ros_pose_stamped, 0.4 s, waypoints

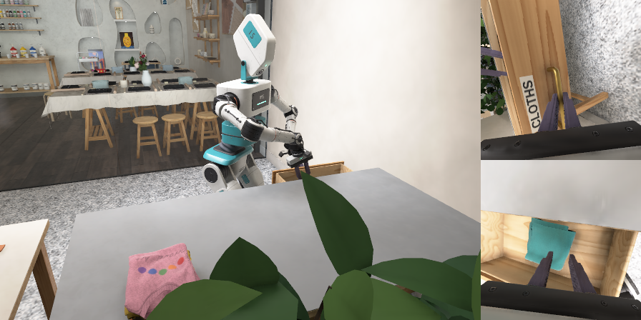R 459 -64 726, 20 25 -95, -61 -73 -32, 38. L 402 103 659, 65 -54 -53, -41 34 -85, 12. Base. Camera 957 -1551 1478, -48 79 -38, 85 52 0
right_pose: {position: {x: 0.4587, y: -0.0638, z: 0.7260}, orientation: {x: -0.927, y: 0.337, z: -0.054, w: 0.153}}
right_gripper: {position: 0.0383}
left_pose: {position: {x: 0.4017, y: 0.1032, z: 0.6587}, orientation: {x: -0.372, y: 0.793, z: -0.438, w: 0.203}}
left_gripper: {position: 0.0118}
base: {forward: 0.0000, left: 0.0000, turn_left: 0.000}

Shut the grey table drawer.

right_pose: {position: {x: 0.4470, y: -0.0726, z: 0.7796}, orientation: {x: -0.929, y: 0.338, z: -0.050, w: 0.140}}
right_gripper: {position: 0.0553}
left_pose: {position: {x: 0.4015, y: 0.1039, z: 0.6597}, orientation: {x: -0.371, y: 0.793, z: -0.438, w: 0.204}}
left_gripper: {position: 0.0000}
base: {forward: 0.0003, left: 0.0000, turn_left: 0.000}
